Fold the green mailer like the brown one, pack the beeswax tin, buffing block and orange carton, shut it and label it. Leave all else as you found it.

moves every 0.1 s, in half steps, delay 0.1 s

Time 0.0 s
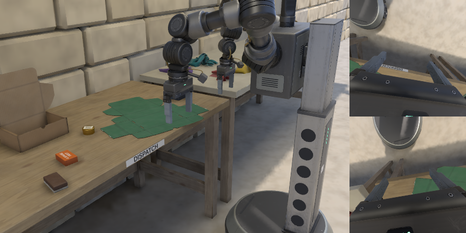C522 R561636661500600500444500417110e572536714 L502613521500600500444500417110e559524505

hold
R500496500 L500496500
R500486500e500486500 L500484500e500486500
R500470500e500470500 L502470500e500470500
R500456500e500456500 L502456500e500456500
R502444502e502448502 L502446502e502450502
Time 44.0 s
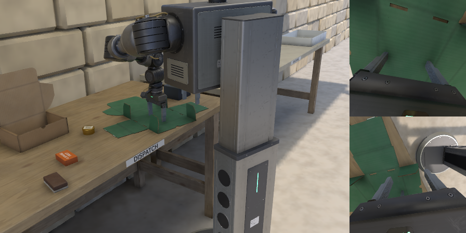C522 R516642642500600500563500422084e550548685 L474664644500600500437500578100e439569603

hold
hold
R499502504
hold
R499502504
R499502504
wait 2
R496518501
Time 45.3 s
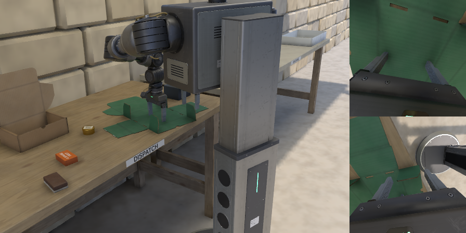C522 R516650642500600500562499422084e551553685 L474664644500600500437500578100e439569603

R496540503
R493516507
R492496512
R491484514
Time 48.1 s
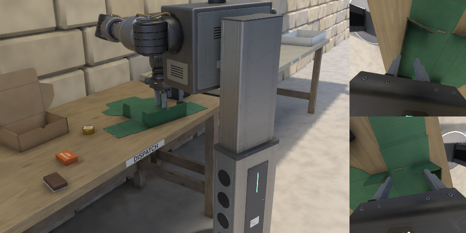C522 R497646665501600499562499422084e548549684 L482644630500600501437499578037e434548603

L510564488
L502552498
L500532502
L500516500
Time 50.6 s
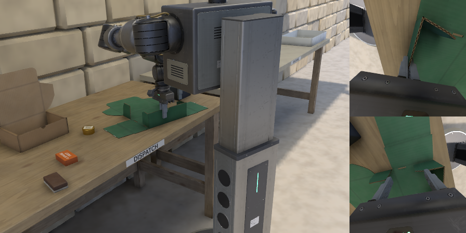C522 R495644669500600500562500422084e546547684 L484656627500600501437499578003e436559603

R436500580
R453526560
R469550539
R487566519
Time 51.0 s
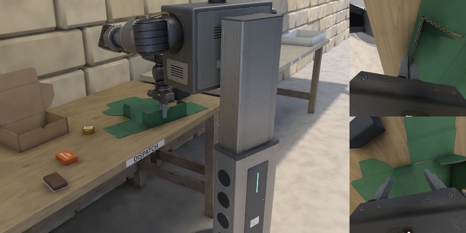C522 R483643683500600499562499422084e537547679 L484656627500600501437499578003e436559603

R495566507
R500554502
R500538500
R504514497
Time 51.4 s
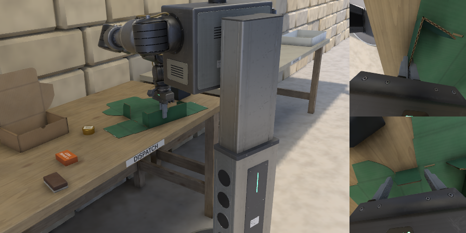C522 R481656686500600500562500422084e533557675 L484656627500600501437499578003e436559603

R506496491500498500500
R510484490
R510478490
R513474485
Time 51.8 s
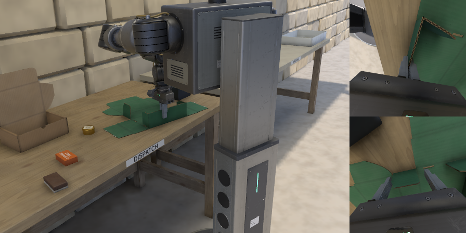C522 R482655684500600500563500422085e535556677 L484656627500600501437499578003e436559603

R517472480e519468513
R523472473e519470515
R526472468
R529476462 L498516502
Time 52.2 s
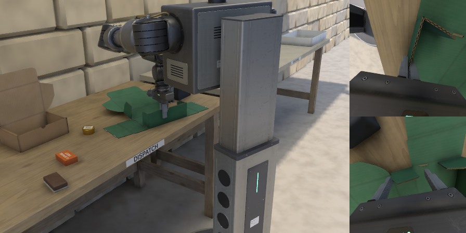C522 R485649681499600501563501422085e539550680 L484656627500600501437500578003e436559603

R533480459
R536488456
R536496456
R536506456
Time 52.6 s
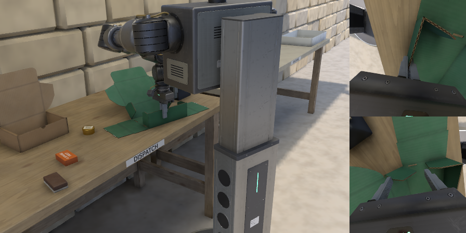C522 R491645673499600501563502422085e544547683 L484656627501600500438500578003e435559603

R535512459
R532518463
R525522471495500497483
R515522483
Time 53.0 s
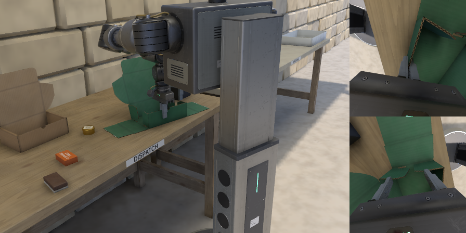C522 R497645665499600502563502422084e548548684 L484656627500600501438500578003e435559603

R506522497497500496480
R499518504498500498500
R494518509
hold
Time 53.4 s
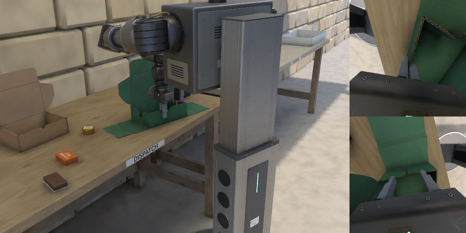C522 R500647663500600500563500422065e548550684 L484656627501600500438501578003e435559603

hold
R493518504500502500500
R487518496500504500505
R482518491
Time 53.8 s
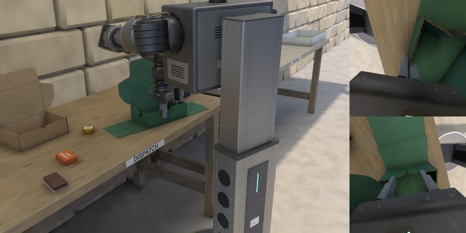C522 R499647663500600500563499422064e548550684 L484656627501600500438500578003e435559603

R477520488 L500516502500498502523
R482522491 L498508502
R485522495 L498500502
R491520498 L499478504
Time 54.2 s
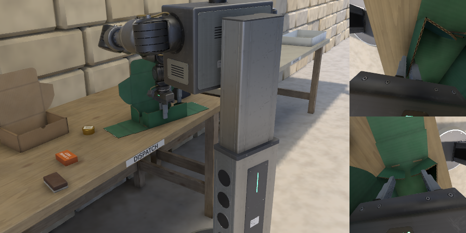C522 R496647660501600500562500421069e545551683 L484657627500600500437500578017e436559603

L496462503500502500500
L487446498500508500500
L476434492498516502524
L452444483499534506500e471438487
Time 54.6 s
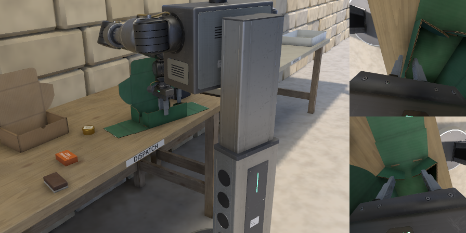C522 R496647660501600500562500421070e544551682 L484650627500600501439499579026e434554603

L428464473500554508500e454446474
Re498506498 L403484464500572510500e441458461
L390496458500582510500e428470447
L383506456500584512500e427480439
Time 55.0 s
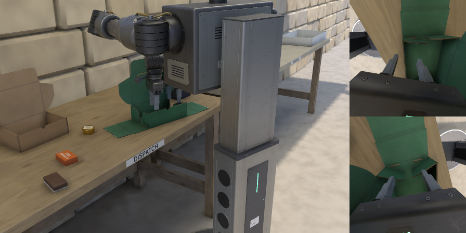C522 R496647660501600500562500421070e544550682 L471641622495600502469496595050e426543598

L383510456500584510500e425486431
L388516457500578508500
L390520458499570506500
L390530456497564505500
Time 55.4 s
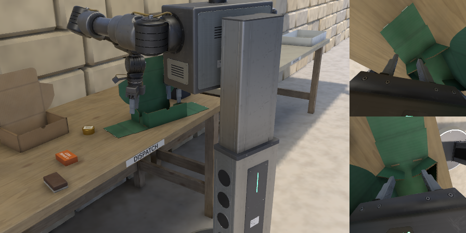C522 R496647660501600500562500421070e544550682 L448642612490599507526496596050e410540584

L392530460496560503500
L394534460494558501500e438528394
L401538460494556499500
L422552466489546494500
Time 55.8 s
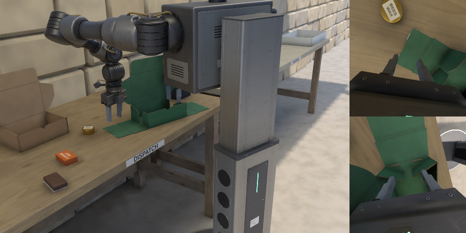C522 R496647660501600500562500421070e544550682 L424649602492599509567499574050e394545559

L444564476486536491500e487544464
R496518499498500502500 L471566487486524489500e500558492
L489560494486512491500
L498542500491506494500
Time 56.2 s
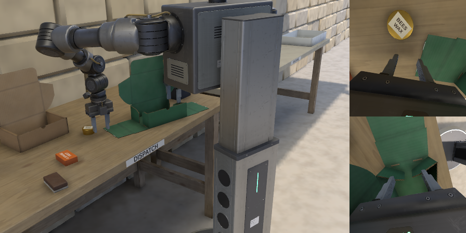C522 R496647660501600500562500421070e544550682 L415659597499600502582500558050e392552554

L500524500
L498510502
hold
hold
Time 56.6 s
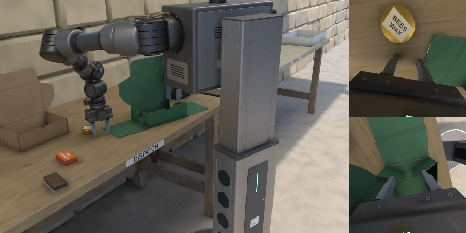C522 R496647660501600500562500421070e544550682 L415665597501600498583500555050e393556556

R496518499498500500507
hold
hold
hold
hold
